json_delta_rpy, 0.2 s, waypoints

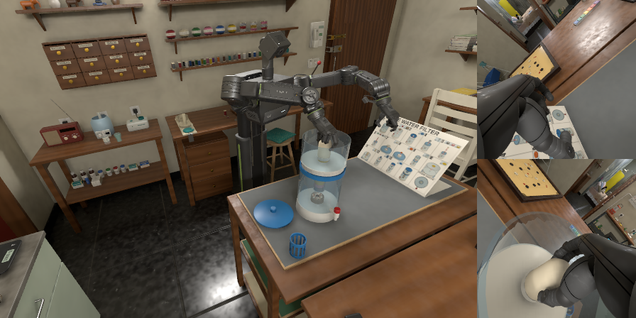R 578 -182 1107, 0 0 -100, 100 0 0, 42, tips 13 9 104, 20 63 105, 5 64 105, -8 36 47, -19 35 43. L 631 212 1064, 0 -1 -100, -97 26 0, 34, tips 13 -7 93, 13 -71 93, 5 -37 62, -8 -34 56, -18 -33 50. Base. Camera 1044 -946 1570, -70 50 -52, 61 79 -7

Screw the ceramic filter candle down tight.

{"right": {"position": {"x": 0.7, "y": -1.3, "z": -0.5}, "rotation": {"roll": 0.1, "pitch": -0.4, "yaw": -11.0}, "grip": 0.34, "thumb": {"thumb_x": 1.0, "thumb_y": 30.0, "thumb_z": -7.0}, "index": {"index_x": -2.0, "index_y": -15.0, "index_z": -4.0}, "middle": {"middle_x": 0.0, "middle_y": -15.0, "middle_z": -5.0}, "ring": {"ring_x": -0.7, "ring_y": -0.2, "ring_z": 0.1}, "little": {"little_x": 0.3, "little_y": 0.0, "little_z": 0.0}}, "left": {"position": {"x": 0.0, "y": -0.5, "z": -0.1}, "rotation": {"roll": 0.1, "pitch": 0.0, "yaw": 0.0}, "grip": 0.43, "thumb": {"thumb_x": 0.1, "thumb_y": 0.3, "thumb_z": 0.0}, "index": {"index_x": 0.1, "index_y": -0.4, "index_z": 0.0}, "middle": {"middle_x": 0.0, "middle_y": -0.1, "middle_z": -0.6}, "ring": {"ring_x": 0.0, "ring_y": -0.1, "ring_z": -0.5}, "little": {"little_x": 0.2, "little_y": 0.0, "little_z": 0.0}}, "base": {"forward": 0.0, "left": -0.1, "turn_left": 0.0}}
